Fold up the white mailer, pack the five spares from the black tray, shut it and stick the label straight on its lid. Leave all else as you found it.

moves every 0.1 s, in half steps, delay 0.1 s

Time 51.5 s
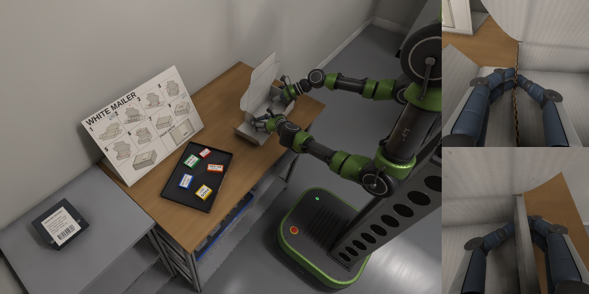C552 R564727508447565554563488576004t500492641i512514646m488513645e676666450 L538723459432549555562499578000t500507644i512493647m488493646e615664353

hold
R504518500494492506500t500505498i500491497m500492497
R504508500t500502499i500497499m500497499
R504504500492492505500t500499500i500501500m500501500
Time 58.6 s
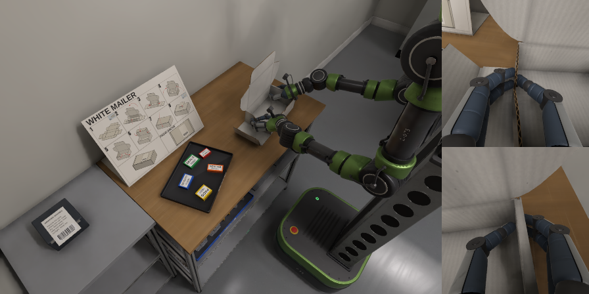C552 R563725508439561550563500577009t500492643i512518647m488518647e677666449 L538723460432549555563499578000t500507644i512493647m488493646e615664353

hold
R497504505500500500500 L497504505500500500500
hold
hold
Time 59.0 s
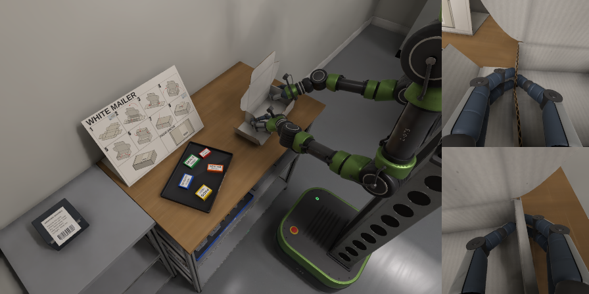C552 R564725508440561551564499577008t500492643i512517647m488518647e677666449 L538723460432549555562499578000t500507644i512493647m488493646e615664353

Ri500495498
Ri500496499 L500504500
Rt500502499i500495499
R502506497t500508496i500490497m500489496 L500506500t500478487i500520489m500518490
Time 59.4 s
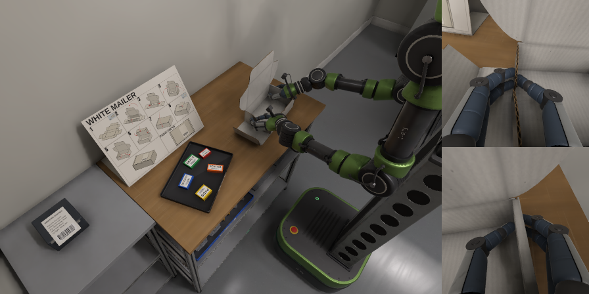C552 R563726509441562551565499576007t500492644i512516646m488516647e677666449 L538722460432549555562499578000t500507644i512493647m488493646e615664353

R505510496499496506500t500515491i500483493m500483493 L500510500
R505516496t500515491i500482492m500481492 Lt500479488i500520490m500518491
R508520495498496508500i500481492m500480492 L500510500
R508524495498494508500t500513493
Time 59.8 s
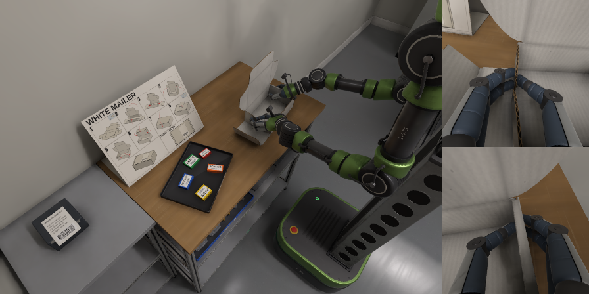C552 R563726509441562551565500576004t500495642i512515646m488516646e677666449 L538722460432549555562499578000t500507644i512493647m488493646e615664353

R509528494498494508500 Li500519490m500517491
R509528494 Lt500479489
R509528494498492508500
hold
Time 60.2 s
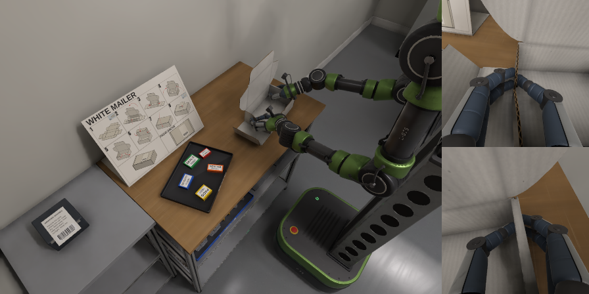C552 R563726509441562551566501575003t500495642i512514646m488516646e677666450 L538723460432549555562499578000t500507644i512493647m488493646e615664354

hold
hold
R508518495495486504500t500512493i500484493m500483493
R504510498495480501500t500506497i500492497m500492497
